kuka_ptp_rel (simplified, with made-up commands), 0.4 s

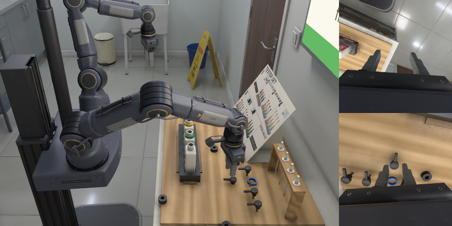R joints 11 52 15 70 -37 61 8, 600 -238 83, 4 0 -100, -15 99 0, 30. L joints -9 -8 -15 109 -22 78 12, 319 328 295, 0 0 -100, -23 97 0, 67. Torso joints 539. Base. Camera 292 -1119 907, 7 84 -53, 100 -9 0

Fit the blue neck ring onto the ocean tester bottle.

R: PTP_REL {A1 3.87, A2 8.19, A3 8.91, A4 -14.93, A5 -3.49, A6 4.36, A7 -31.30}
R: GRIP(46.9)
L: PTP_REL {A1 0.02, A2 0.00, A3 -0.03, A4 0.09, A5 -0.01, A6 -0.10, A7 -0.01}
